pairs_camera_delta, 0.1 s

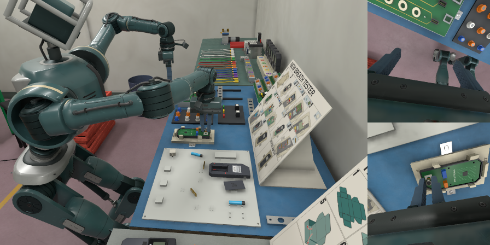R 84 21 1023, 4 87 49, -99 -3 13, 12. L -67 -224 1273, 5 87 49, 6 48 -87, 110. Base. Camera 567, -5 -87 -49

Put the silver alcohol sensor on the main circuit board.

R: position x=+0 y=+3 z=+1 rotation rx=+0.0 ry=-0.4 rz=-0.2 grip=-2 | base forward=+0 left=+0 turn_left=+0.0
